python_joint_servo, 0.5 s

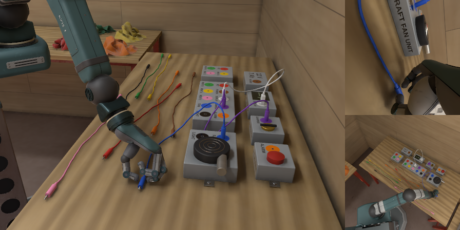R joints 81 55 95 -18 -46, 147 -651 6, -38 -37 -85, 70 -72 0, 8, tips 18 31 106, 18 63 108, 6 43 74. Torso joints 681. Base. Camera -131 -1153 481, 52 72 -46, 81 -59 0
arm.servo_j([1.416, 0.956, 1.665, -0.308, -0.806])
arm.gripper.move(0.008)
arm.move_thumb(0.018, 0.031, 0.106)
arm.move_index(0.018, 0.063, 0.108)
arm.move_middle(0.006, 0.043, 0.074)
torso.move(0.681)
base.move(0.000, 0.000, 0.000)

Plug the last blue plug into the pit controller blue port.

arm.servo_j([1.416, 0.978, 1.653, -0.319, -0.805])
arm.gripper.move(0.000)
arm.move_thumb(0.018, 0.041, 0.103)
arm.move_index(0.019, 0.055, 0.105)
arm.move_middle(0.006, 0.043, 0.071)
